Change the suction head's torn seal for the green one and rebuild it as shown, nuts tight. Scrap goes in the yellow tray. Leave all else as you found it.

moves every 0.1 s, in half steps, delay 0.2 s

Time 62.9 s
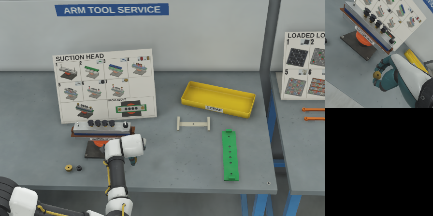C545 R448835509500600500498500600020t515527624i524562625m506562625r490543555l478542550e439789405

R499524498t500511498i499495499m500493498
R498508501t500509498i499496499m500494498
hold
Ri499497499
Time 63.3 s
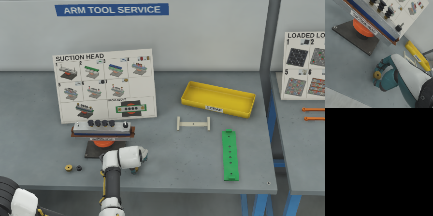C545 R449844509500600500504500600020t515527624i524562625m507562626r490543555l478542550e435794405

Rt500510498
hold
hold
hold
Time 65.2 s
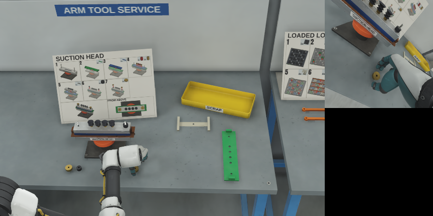C545 R449840509500600500504500600044t515517624i523575625m507576625r490541562l478540555e438791405

R526416545r500500502
R523422559r500500502l500500502
R514428570
R492438578r500500502
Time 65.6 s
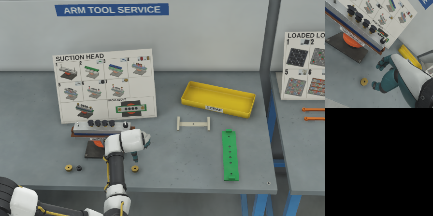C545 R454824516500600500504500600043t515518624i523575625m507576625r490541564l479539558e440787416

R472444577
R449456568
R436468552
R443484534
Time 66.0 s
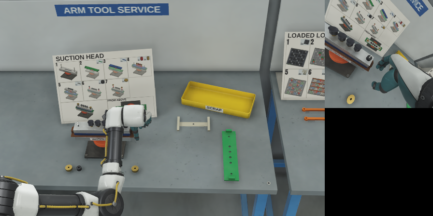C545 R451811533500600500504500600043t515518624i523575625m507576625r490541566l479539559e428791439

R461494517500500500500
R480498506
hold
hold
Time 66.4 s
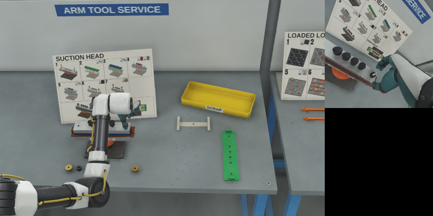C545 R441809539500600500504500600043t515518624i523575625m507576625r490541566l479539559e420793446

hold
hold
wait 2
R498498497
hold
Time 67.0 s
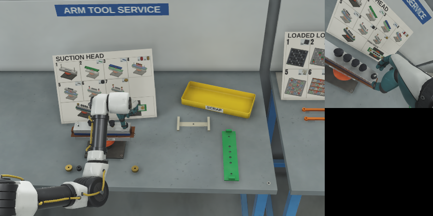C545 R441809539500600500504500600043t515518624i523575625m507576625r490541566l479539559e419793446

R498496497
hold
hold
R498512497t500505500i500496500m499495500
R498526497
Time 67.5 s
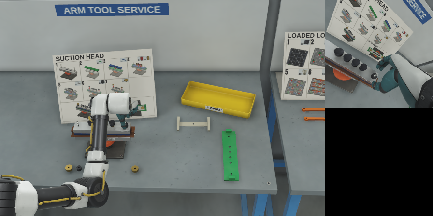C545 R441809539500600500504500600043t515518624i523575625m507576625r490541566l479539559e420793445

R496520498t500502500i500499500m499500500
R497504499t501506499i500497500m500498500r500500499l500500499
Rt500502500i500499500l501500500
Rt501508499i500495499m500495499r500500498l500500499
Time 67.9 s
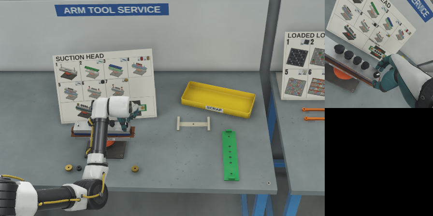C545 R441813539500600500504500600036t515522624i523572625m506573625r490541566l479539559e419794444

Rt500503500i500495500m500495500r500500501l500500501
Rt500510500i500489500m500489500r500500501
Rt499509501i500490501m500489501
Rt500502500i500497500m500498500
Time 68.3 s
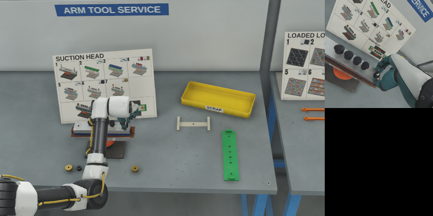C545 R441813539500600500504500600023t516529624i523566625m506567625r490541566l479539560e419794444

Rt500503499i500499499m500500499r500500499l500500499
Rt501509496i499497498m500498497r500500497l501500497
R498494497t501512496i499495498m500495498
R498484497t500506498i500498499m500498499r500500497
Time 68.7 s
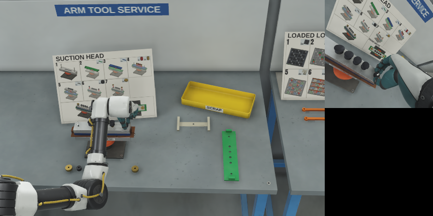C545 R441813539500600500504500600014t515532624i524561625m506562624r490541565l479539559e419794444

R499470498t500506498i500497499m500498499r500500497l501500497
R497460499i499496499m500497499
R498456497t501507498i499495499m500496499r500500497
R498470479t501508498i499496499r500500497l500500498
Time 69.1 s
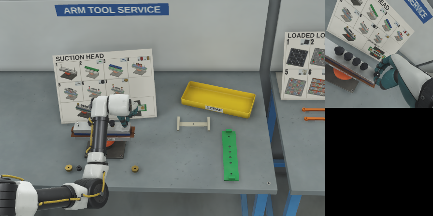C545 R441809539500600500504500600014t515533623i524561625m506562624r490540562l479539555e420793445

R495490457l500500498
R493520432r500501497l500501498
R492546413t501509498i499495499m500496499
R491568412t501510497i499494498m500495498l500501499
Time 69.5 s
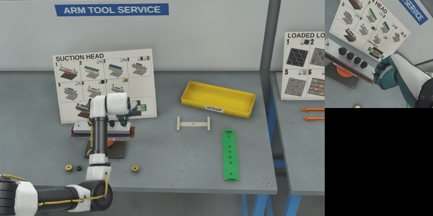C545 R440807531500600500505500600013t515533623i523561625m506562624r490540559l479539553e426793436

R491582422t501512497m500494498r499501498l500501499
R491594436t501510497
R493600447t501508498i500496499m499496498l500501499
R494594463r500502499
